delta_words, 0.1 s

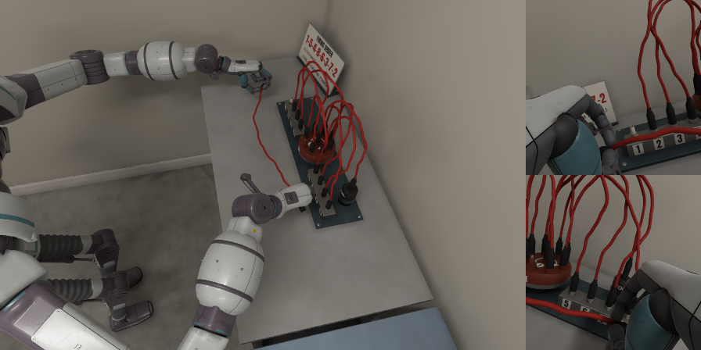R 110 933 489, 16 93 33, 95 -24 22, 0, tips 23 46 133, 28 70 136, 9 56 78. L -1 941 998, 50 84 -21, -85 44 -30, 0, tips 23 -46 133, 29 -70 135, 9 -56 78. Base. Camera 1835, 0 85 53, 100 0 0

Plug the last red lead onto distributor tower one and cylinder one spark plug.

R left 4 up 14 away 33 tipaway 10 cw 3 open 1t503514494i502486493m500499500 L right 2 up 14 away 10 tipnear 10 ccw 5 tipright 6 open 1t503487494i500513492m500501500 B500500500
